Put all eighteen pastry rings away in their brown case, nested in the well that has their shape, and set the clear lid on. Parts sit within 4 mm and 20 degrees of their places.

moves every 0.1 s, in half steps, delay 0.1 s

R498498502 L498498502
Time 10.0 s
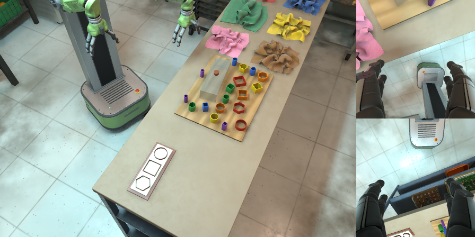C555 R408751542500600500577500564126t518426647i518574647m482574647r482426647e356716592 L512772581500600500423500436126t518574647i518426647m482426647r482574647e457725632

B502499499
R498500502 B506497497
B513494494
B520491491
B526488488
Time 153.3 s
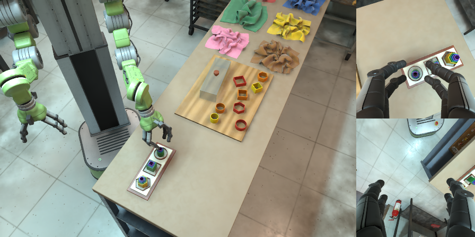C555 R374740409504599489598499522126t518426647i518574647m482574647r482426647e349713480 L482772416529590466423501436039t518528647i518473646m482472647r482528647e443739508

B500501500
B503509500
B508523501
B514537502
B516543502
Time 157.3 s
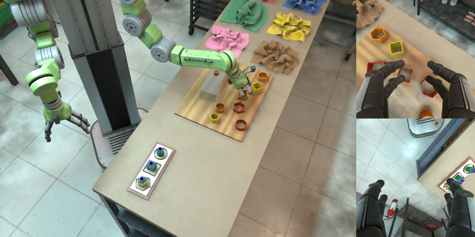C555 R396740409504599489597499522126t518426647i518574647m482574647r482426647e371714480 L589785499551585510518500402047t518532647i518469646m482469647r482531647e487740523

L574510573502472496500
L563512564502474496500
L547514548500480496500
L531516530500488496500
L513510514
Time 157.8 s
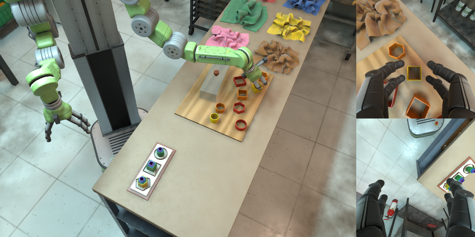C555 R396740409504599489597499522126t518426647i518574647m482574647r482426647e371714480 L604789514550584520537500407047t518532647i518469646m482469647r482531647e499736524

L502504504
L498500502500500500500
hold
L498498500
hold
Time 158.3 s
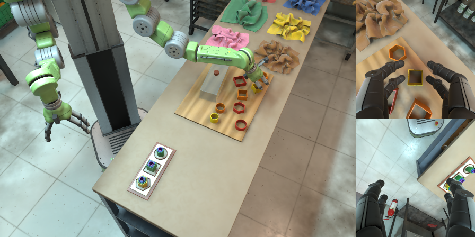C555 R396740409504599489597499522126t518426647i518574647m482574647r482426647e371714480 L605790514550584521538500407047t518532647i518469646m482469647r482531647e499735524

hold
hold
hold
L496496500
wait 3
L500508504
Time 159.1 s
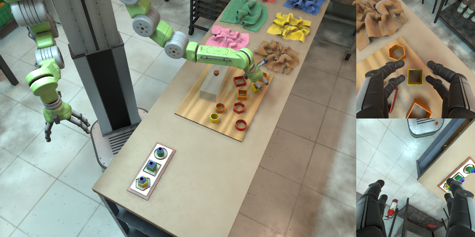C555 R396740409504599489597499522126t518426647i518574647m482574647r482426647e371714480 L605790514550584521538500407047t518532647i518469646m482469647r482531647e499735524

L501518506500502500500
L500524504
L498522502t500497500i500502500m500503500r500497500
L498516500t500492500i500508500m500509500r500491500
L498506500t500488500i500512500m500512500r500487500
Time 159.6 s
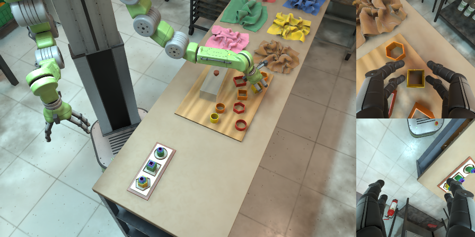C555 R396740409504599489597499522126t518426647i518574647m482574647r482426647e371714480 L605795515550584520537501407041t518528647i518471646m482472647r482528647e500736524

Lt500492500i500508500m500507500r500496500
L496500502t500500499i500502499m500505498r500495498
Lt500499498i500504498m500510496r500490496
Lt500497498i500507497m500513495r500486495
hold
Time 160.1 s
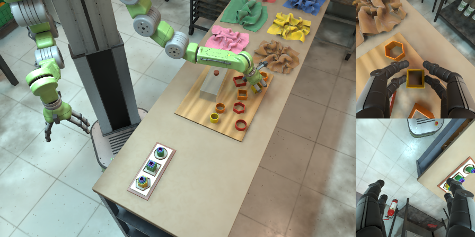C555 R396740409504599489597499522126t518426647i518574647m482574647r482426647e371714480 L605796515550584520537500407023t518520645i518481645m482474646r482526647e500736524

hold
hold
hold
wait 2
L496474500
L491452495500504500500
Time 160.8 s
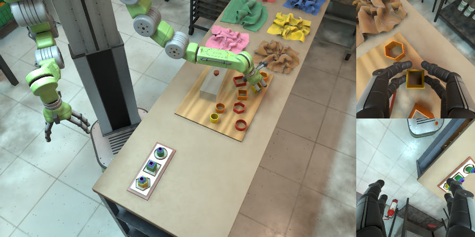C555 R396740409504599489597499522126t518426647i518574647m482574647r482426647e371714480 L605794515550584520537501407017t518518645i518485643m482474646r482526646e499736524

L474436479498514498500
L452444462500524500500
L435458448500532500500
L428476440500536500500
L425490437500540500500
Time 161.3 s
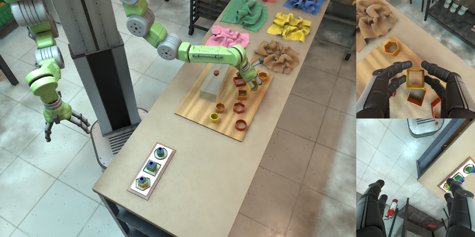C555 R396740409504599489597499522126t518426647i518574647m482574647r482426647e371714480 L593783504554584509516500401017t518518645i518485643m482474646r482526646e488740525

L423494435500540500500
L423496433500540502500
L423496433500540502500
L423498435500542500500
L421498435498542500500
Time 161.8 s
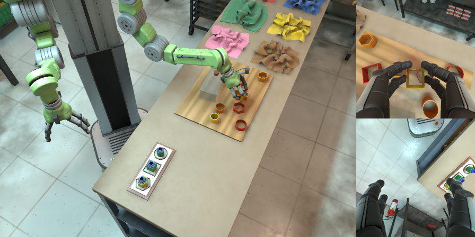C555 R396740409504599489597499522126t518426647i518574647m482574647r482426647e371714480 L574782486554584490481501402017t518518645i518485643m482474646r482526646e473743528

L421496435498540502500
L423494435498540502500e469512511
L423496433500542500500
L423498433500542500500
L421496435500540502500
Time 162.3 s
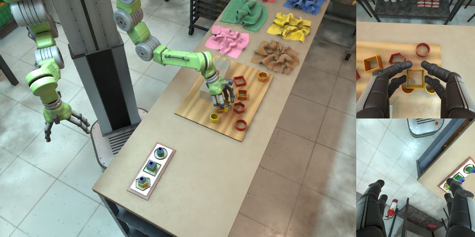C555 R396740409504599489597499522126t518426647i518574647m482574647r482426647e371714480 L554781469547584472447501415017t518518645i518485643m482474646r482526646e464746531

L421496437498540502500
L421496435498542502500
L423496435500542502500
L423496435500540500500
L423496437498540500500
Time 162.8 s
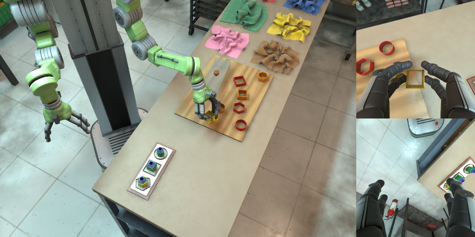C555 R396740409504599489597499522126t518426647i518574647m482574647r482426647e371714480 L534780451534584457421501439017t518518645i518485643m482474646r482526646e461745532

L423496437498540502500
L423494437500542502500
L423494437500542502500
L423496437498540502500
L423496437498540502500
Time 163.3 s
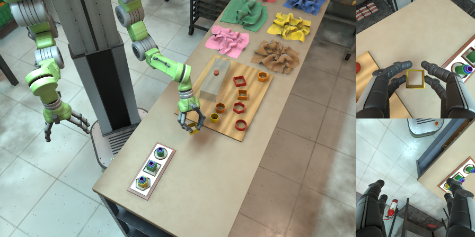C555 R396740409504599489597499522126t518426647i518574647m482574647r482426647e371714480 L514779434516584448404500471017t518518645i518485643m482474646r482526646e461745529

L423496437500540500500
L422496439500540500500
L422496439500540502500
L422494439500540502500
L422494439500540502500
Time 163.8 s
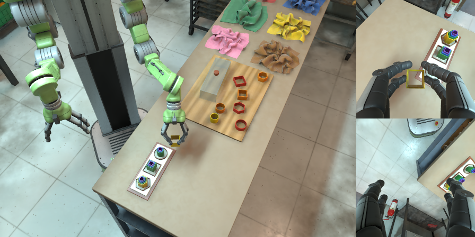C555 R396740409504599489597499522126t518426647i518574647m482574647r482426647e371714480 L493778417497584446400500506017t518518645i518485643m482474646r482526646e464743520

L422494439498540502500
L422496439498540502500e506494444
L428498444498538500500
L435500450500534500500
L452506464500524500500
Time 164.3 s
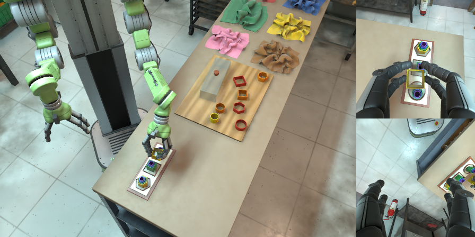C555 R396740409504599489597499522126t518426647i518574647m482574647r482426647e371714480 L474778402479584450408500539017t518518645i518485643m482474646r482526646e465740506

L468510478500516502500
L485510492
L496506500
L502502502498500500500
L502500502
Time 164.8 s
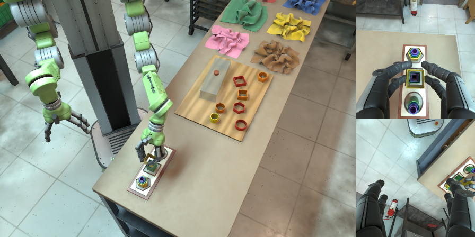C555 R396740409504599489597499522126t518426647i518574647m482574647r482426647e371714480 L469780399475584451411499546017t518518645i518485643m482474646r482526646e465740503

hold
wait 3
L502498502
hold
L502500502
hold
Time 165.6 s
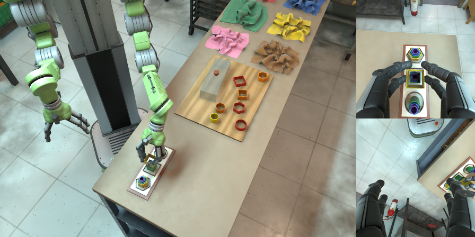C555 R396740409504599489597499522126t518426647i518574647m482574647r482426647e371714480 L470780399475584451411500545017t518518645i518485643m482474646r482526646e465740503

hold
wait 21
L500510502
L498522502
L498526502498502498500
L500522500
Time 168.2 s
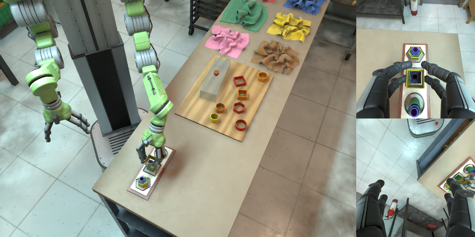C555 R396740409504599489597499522126t518426647i518574647m482574647r482426647e371714480 L470784399475584451411500546017t518518645i518485643m482474646r482526646e465740503

L500524500500500500500
L500530502
L500536502
L500536502
L500524502
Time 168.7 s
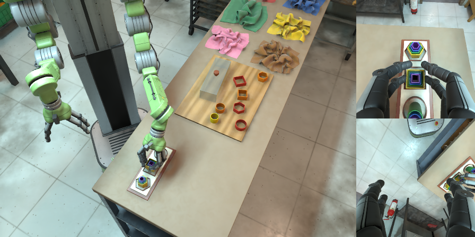C555 R396740409504599489597499522126t518426647i518574647m482574647r482426647e371714480 L470792398475584451411500546017t518518645i518485643m482474646r482526646e465741503

L500512502i500499500
Lt500503501i500496501m500508498r500492498
L500500502t500509502i500489503m500500499r500500499
Lt500512502i500485503m500495500r500505500
Lt500510501i500487502m500494500r500506500
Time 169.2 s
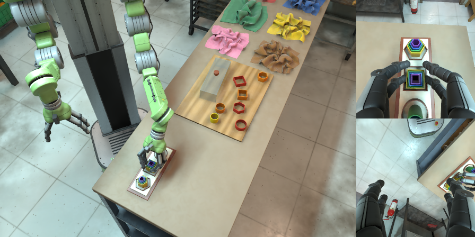C555 R396740409504599489597499522126t518426647i518574647m482574647r482426647e371714480 L470794398475584451411500546034t518526646i518476646m482473646r482527646e465742504

Lm500494501r500505501
Lm500497500
Lr500501500
Lm500501500
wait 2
L500476502
L503454506
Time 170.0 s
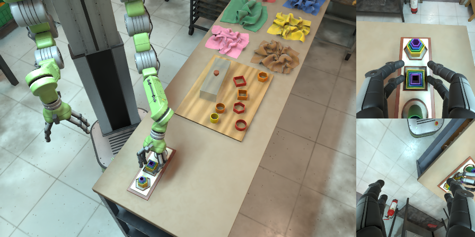C555 R396740409504599489597499522126t518426647i518574647m482574647r482426647e371714480 L470794399475584451411500546047t518532647i518469646m482469646r482532647e465742504

L516436516
L533436532
L555450550
L573472567500502500500
L582494574
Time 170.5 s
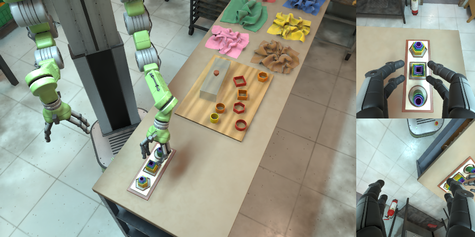C555 R396740409504599490597499522126t518426647i518574647m482574647r482426647e371714480 L478780406475583451411500546047t518532647i518469646m482469646r482532647e467741509

L584504574
L584510576502502500500
L582510576
L582510574500502500500
L582510574500502500500
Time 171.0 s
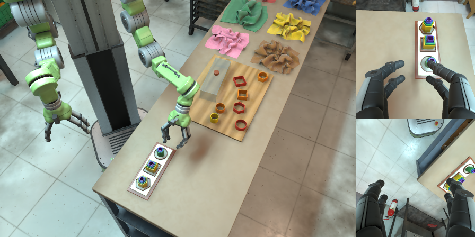C555 R396740409504599490597499522126t518426647i518574647m482574647r482426647e371714480 L499782425474583451412500547047t518532647i518469646m482469646r482532647e471742517

L582508574502502500500e525504513
L582508574502502498500
L582508574
L580510575502502500500
L582508574
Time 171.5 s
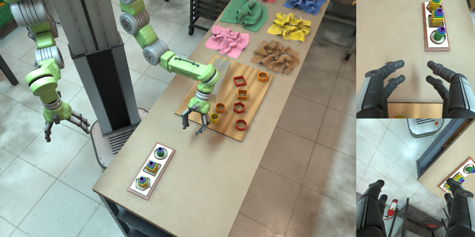C555 R396740409504599489597499522126t518426647i518574647m482574647r482426647e371714480 L521784444473583452413500549047t518532647i518469646m482469646r482532647e478742521

L580510574502502498500
L573510567500502498500
L564512560
L547516544
L531516530
